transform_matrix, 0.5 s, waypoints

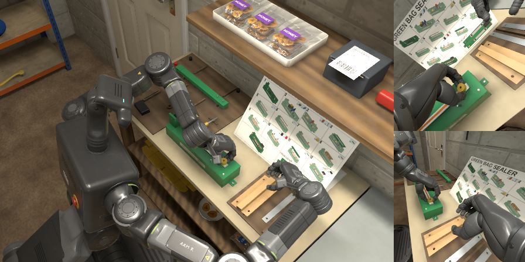R 522 -302 951, -28 44 -86, 64 75 17, 35, tips 15 22 124, 21 72 125, 4 72 125, -12 73 122, -28 74 109. L 459 -124 888, -1 0 -100, -100 3 1, 17, tips 16 -30 124, 24 -63 125, 7 -62 124, -10 -40 63, -21 -39 58. Base. Camera -15 -746 2000, 32 55 -77, 86 -51 0
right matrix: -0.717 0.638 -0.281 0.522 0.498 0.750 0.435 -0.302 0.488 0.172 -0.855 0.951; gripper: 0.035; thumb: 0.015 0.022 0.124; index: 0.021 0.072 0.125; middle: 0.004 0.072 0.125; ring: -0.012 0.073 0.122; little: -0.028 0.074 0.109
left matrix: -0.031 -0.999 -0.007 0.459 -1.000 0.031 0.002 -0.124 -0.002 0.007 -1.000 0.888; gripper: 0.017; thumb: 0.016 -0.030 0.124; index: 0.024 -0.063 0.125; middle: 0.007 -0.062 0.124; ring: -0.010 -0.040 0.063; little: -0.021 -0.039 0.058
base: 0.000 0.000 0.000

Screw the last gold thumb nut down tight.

right matrix: -0.716 0.638 -0.282 0.522 0.498 0.750 0.435 -0.303 0.489 0.171 -0.855 0.950
left matrix: -0.893 -0.449 -0.002 0.460 -0.449 0.893 0.008 -0.124 -0.001 0.008 -1.000 0.887; gripper: 0.002; thumb: 0.016 -0.044 0.120; index: 0.023 -0.054 0.122; middle: 0.006 -0.058 0.122; ring: -0.010 -0.040 0.058; little: -0.021 -0.039 0.055
